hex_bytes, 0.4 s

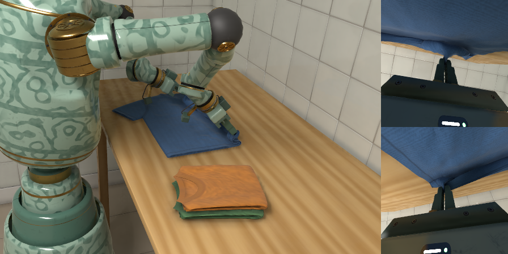R 169 590 1106, 64 74 19, -27 -1 96, 5. L 26 575 1344, 81 48 34, -38 -1 92, 4. Base. Camera 632, 3 47 88, 100 -7 0

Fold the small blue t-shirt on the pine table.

82A7FC7FA8027F67FFF0E8757FE7C48017E07FEF2E800800800
